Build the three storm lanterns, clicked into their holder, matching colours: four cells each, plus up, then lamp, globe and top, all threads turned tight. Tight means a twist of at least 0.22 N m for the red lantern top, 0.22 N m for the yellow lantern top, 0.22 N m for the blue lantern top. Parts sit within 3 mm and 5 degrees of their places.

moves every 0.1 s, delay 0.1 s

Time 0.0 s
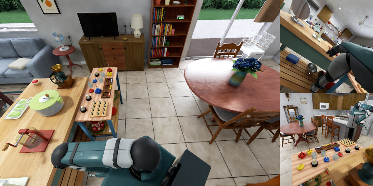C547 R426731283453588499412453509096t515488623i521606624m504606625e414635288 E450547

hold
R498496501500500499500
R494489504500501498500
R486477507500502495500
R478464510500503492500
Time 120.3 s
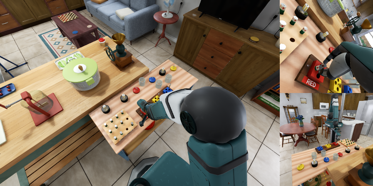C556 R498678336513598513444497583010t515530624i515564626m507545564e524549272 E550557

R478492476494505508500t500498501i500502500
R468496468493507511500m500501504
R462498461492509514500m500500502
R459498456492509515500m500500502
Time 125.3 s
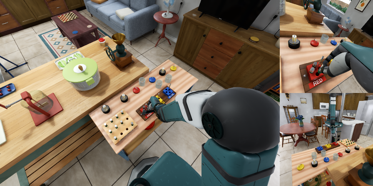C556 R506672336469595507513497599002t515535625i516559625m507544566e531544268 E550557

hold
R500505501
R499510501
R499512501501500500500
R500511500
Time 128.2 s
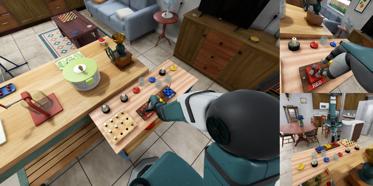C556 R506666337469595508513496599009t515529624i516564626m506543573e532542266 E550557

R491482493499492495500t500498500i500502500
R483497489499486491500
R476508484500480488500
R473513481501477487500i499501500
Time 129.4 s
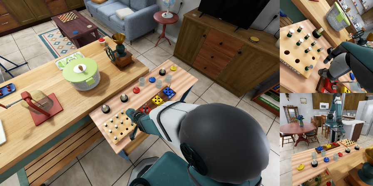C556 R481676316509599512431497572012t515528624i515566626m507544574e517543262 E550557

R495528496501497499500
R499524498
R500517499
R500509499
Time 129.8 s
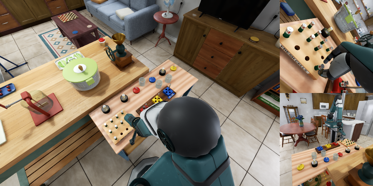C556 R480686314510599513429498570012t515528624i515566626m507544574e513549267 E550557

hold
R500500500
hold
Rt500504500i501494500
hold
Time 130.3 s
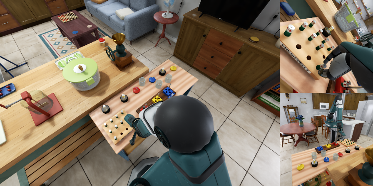C556 R480687315510599514429497570012t515528624i515565626m507544574e512551269 E550557

Rt500504500i501494500
Rt500504500i501494500
Ri500494500
Rt499500500i500498499
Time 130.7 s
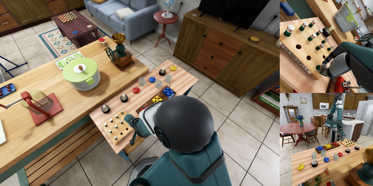C556 R480687315510599514429497570004t515532624i516559626m507544574e512551269 E550557

Rt500504499i500495498m500500499
Rt501509497i502491496m500500497
R500499500t502511497i502490497
R500492500t501510497m500500497
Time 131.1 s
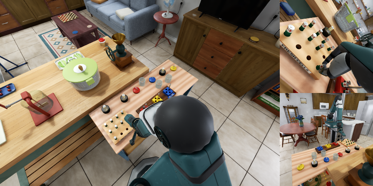C556 R480687315510599513429497570003t515533624i516557625m507544572e512551269 E550557

R500484500t501510497i501490497m500500497
R500474500m500500497
R502467502500501500500m500500497
R509466509500504500500
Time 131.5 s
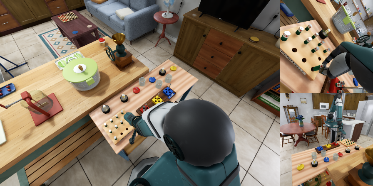C556 R480679315510599514429497570002t516533624i516557626m507544568e515546264 E550557

R517468517499506500500m500500497
R525468527499509500500
R532466534499512501500m500500497
R535465537499513501500
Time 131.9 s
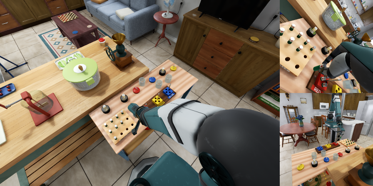C556 R490662326510599511440498580002t516533624i516557626m507544565e526537255 E550557

R535465537499512500500
R532469534500510500500i502489496m500501498
R528476529500508500500
R521489520500506500500
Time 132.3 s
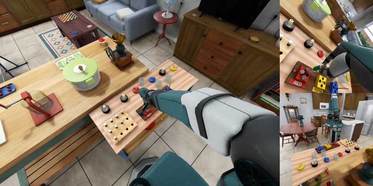C556 R501650338511599508451498587003t516533624i516557626m507545563e532535253 E550557

R514504513500504500500
R507522506
R503535502
R502541501
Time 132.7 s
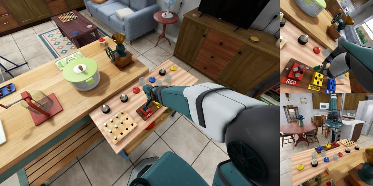C556 R506655343511599507456498590003t515533624i516557626m507545562e533537257 E550557

R501540500
R500531499
R500521499
R500510500
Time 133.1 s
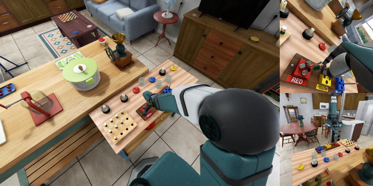C556 R506670343511599508456498590003t515533624i516557626m507545562e530544268 E550557

R500503500
hold
hold
R500505500
R500510500
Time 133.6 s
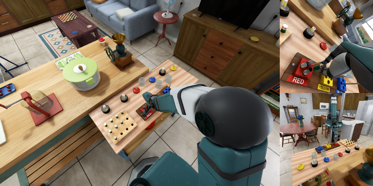C556 R506672343511599508456498590003t515533624i516557626m507545562e529545270 E550557

R499512500
R499511501
R499509500
R500505500
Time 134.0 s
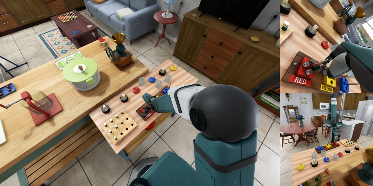C556 R506677344511599508456498590003t515533624i516557626m507545562e528548273 E550557

R500504500
R500505500
hold
hold
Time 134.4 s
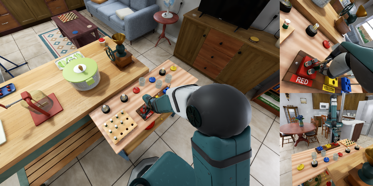C556 R506679344511599508456498590003t515533624i516557626m507545562e528550275 E550557

hold
R500505499
R500510499
R500512499
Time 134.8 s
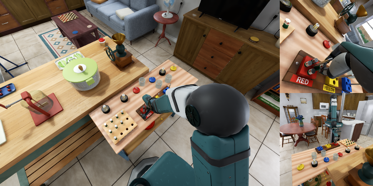C556 R505680344511599508456498590003t515533624i516557626m507545562e527550276 E550557

R500511498t500508498i501492498
R500506498t500503499i500497499
R501503499t500499500i500501500
Rt500496500i500503499
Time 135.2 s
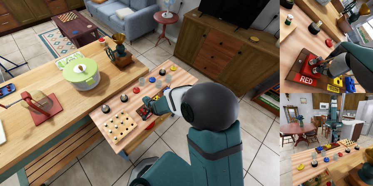C556 R505684343511599508456498590003t515533624i516557626m507545562e527553278 E550557

R500499500t500496500i500503500
R500492500
R500484500
R500474499t500501500i499503500m500499503
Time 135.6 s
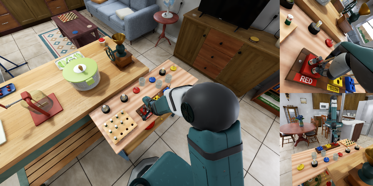C556 R506682343511599508456498590009t515529624i516561626m507545562e527551276 E550557

R500464500m500499504
R500457499m500499508
R499455498499500500500t500499500i500503499m499500505
R494461493499499500500t500498500
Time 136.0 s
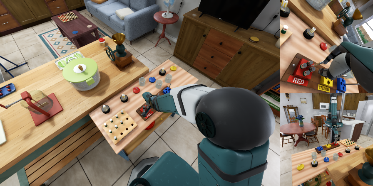C556 R506669343511599508456498590009t515530624i515564626m507544567e530543267 E550557

R487471487499498501500m500500502
R477487478499496502500i500501500m500500502
R469500470499495502500m500500502
R463509464498493503500m500500502
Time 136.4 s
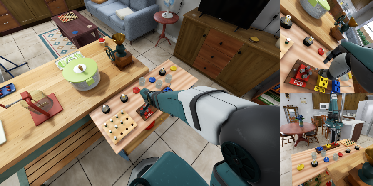C556 R498656336509599507452498588012t515528624i515566625m506544571e530536255 E550557

R458513460498492504500m500500502
R456514458498492504500m500500502
R455514456498491504500
R455514456497491504500
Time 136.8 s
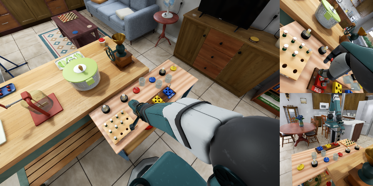C556 R483661321504600505443498582012t515528624i515566625m506543573e525536253 E550557

R456514457497491503500
R457515458497491503500
R459518460498491503500
R467525468498493503500
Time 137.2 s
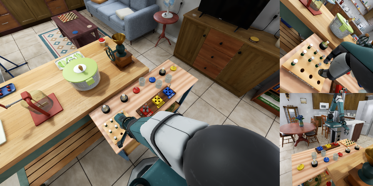C556 R465667303499600502433498574012t515528624i515566625m506543574e517538251 E550557

R476531478498495502500
R486533487
R494530493
R498523497500500501500
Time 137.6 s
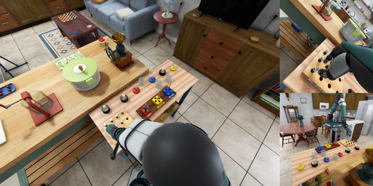C556 R455680293497600500427498568012t515528624i515566625m506543574e505546255 E550557

R499517499
R500509499
hold
hold
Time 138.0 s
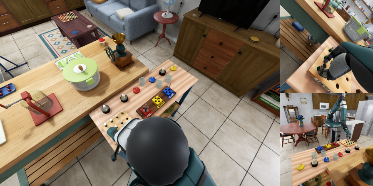C556 R454687292496600499427498568012t515528624i515566625m506543574e500551258 E550557

hold
hold
Rt500504500i500497500
R501500500
Ri500497500
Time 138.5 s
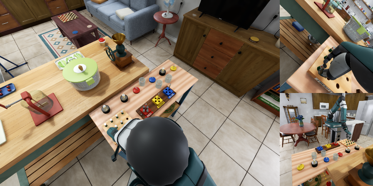C556 R455687292496600500427498568008t515531624i515564625m506543574e500551259 E550557

Rt500503500i500496500
Rt500503500
Rt500503500i500496500
Rt500503500i500496500
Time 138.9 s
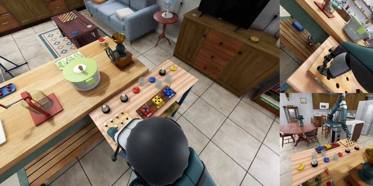C556 R455687292496600500427498568004t515533624i516561625m506544574e500551259 E550557

Rt500500499i500499500
Rt500504499i500496499m500500499
R500500500t500508497i501492497m500500497
R500499500t501510498i502491497
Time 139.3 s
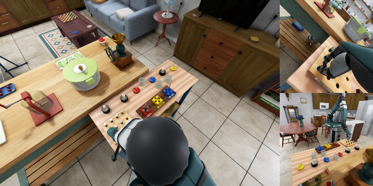C556 R455687292496600500427498568003t515534624i516559625m506544573e500551259 E550557

R500492500t501510497i502491497m500500497
R501484500m500500497
R502473501m500500497
R504465504500501500500m500500497
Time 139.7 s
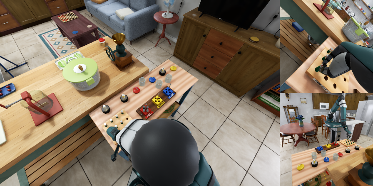C556 R455683292496600500427498568001t515535624i516559625m506544569e502549257 E550557

R512464511500504500500
R521468519500507500500m500500497
R531474529500511500500
R539480537500513500500m500500497
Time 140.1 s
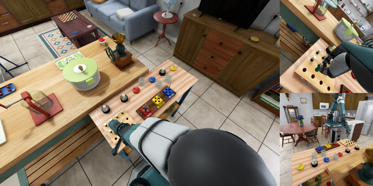C556 R461668298496600500433497574001t515535624i517559625m507544566e513539250 E550557

R543484541500514500500
R545484543500515500500
R546484543500515500500m500501498
R546484543500514499500
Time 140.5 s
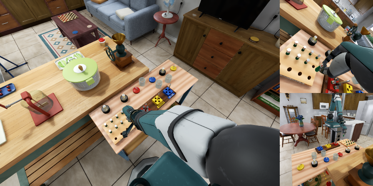C556 R479660316496600501451497587001t515535624i517559625m507544564e524536250 E550557

R546484543500514499500
R546484543501513500500
R547484543501513500500
R547484543501512499500
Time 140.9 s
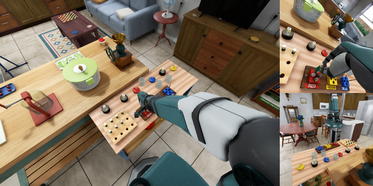C556 R497653333496600501469497595002t515535624i517559625m507545562e531535252 E550557

R547484543500512499500
R546485542500512500500
R545487540501510500500t502509498
R541492536501509499500
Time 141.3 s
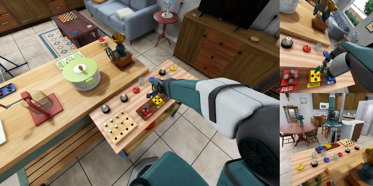C556 R516647351496600502487498599002t515535624i517559625m507545562e537536257 E550557

R531503528500506500500
R522516519501504500500
R513530510501502500500
R507539505
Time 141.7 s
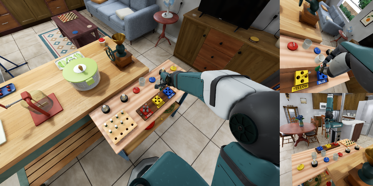C556 R527650362497600502495497600002t516535624i517559625m507545562e540540264 E550557

R503542502
R501541500500500500500
R500532499
R500521499
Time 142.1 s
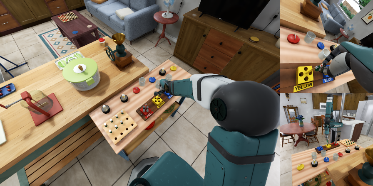C556 R528668363497600502496498600002t516535624i517559625m507545562e539548275 E550557

R500510499
hold
R501500500
hold
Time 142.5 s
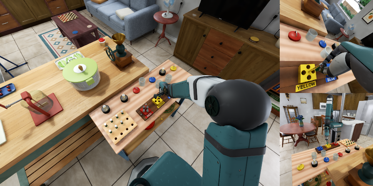C556 R528672363497600502495498600002t516535624i517559625m507545562e539551278 E550557

hold
hold
R499505500501500500500
R499510500
R499512499
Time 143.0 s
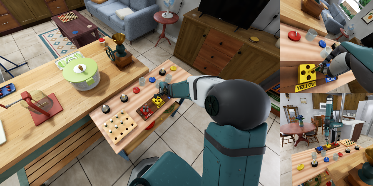C556 R528673363497600503496497600002t516535624i517559625m507545562e539551279 E550557

R500511499501500500500
R500509499
R500505500
R500504500
